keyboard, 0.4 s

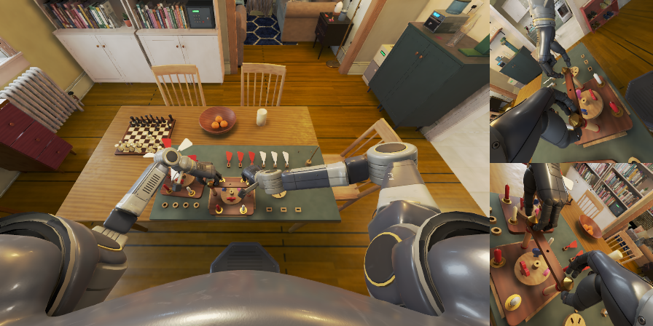R 22 683 317, 0 100 0, -50 0 87, 34, tips 14 22 125, 24 72 126, 6 71 126, -10 40 66, -22 39 59. L -158 684 319, 0 100 0, -99 0 -14, 34, tips 15 -22 124, 24 -71 125, 6 -71 125, -10 -40 66, -21 -39 60. Base. Head 0 58. Camera 872, 0 85 53, 100 0 0

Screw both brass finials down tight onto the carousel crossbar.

R> x10 thumb 1 6 0 index -1 -7 0 middle 0 -5 0 L> x7 thumb -1 -4 0 index 0 4 0 middle 0 5 0
